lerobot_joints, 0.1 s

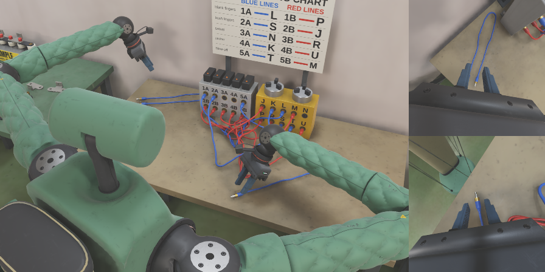R joints 84 39 -94 119 111 -76 -74, 544 -10 46, -44 25 -86, 50 86 -1, 34. L joints 103 78 -101 92 104 -70 -29, 784 635 180, 32 -27 -91, -64 -76 0, 27. Torso joints 628. Base. Camera -256 -527 1076, 58 49 -65, 62 -78 -3
{"right_j1.pos": 83.6, "right_j2.pos": 38.5, "right_j3.pos": -93.9, "right_j4.pos": 119.1, "right_j5.pos": 110.7, "right_j6.pos": -75.9, "right_j7.pos": -73.6, "right_grip.pos": 31, "left_j1.pos": 103.5, "left_j2.pos": 78.4, "left_j3.pos": -100.7, "left_j4.pos": 91.7, "left_j5.pos": 104.4, "left_j6.pos": -69.8, "left_j7.pos": -28.9, "left_grip.pos": 25, "t1.pos": 627.6, "forward.pos": 0.0, "left.pos": 0.0, "turn_left.pos": 0.0}

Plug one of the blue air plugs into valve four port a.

{"right_j1.pos": 82.9, "right_j2.pos": 38.3, "right_j3.pos": -94.6, "right_j4.pos": 119.4, "right_j5.pos": 108.7, "right_j6.pos": -75.0, "right_j7.pos": -72.9, "right_grip.pos": 31, "left_j1.pos": 103.5, "left_j2.pos": 78.4, "left_j3.pos": -100.7, "left_j4.pos": 91.7, "left_j5.pos": 104.3, "left_j6.pos": -69.8, "left_j7.pos": -28.9, "left_grip.pos": 25, "t1.pos": 627.6, "forward.pos": 0.0, "left.pos": 0.1, "turn_left.pos": 0.0}
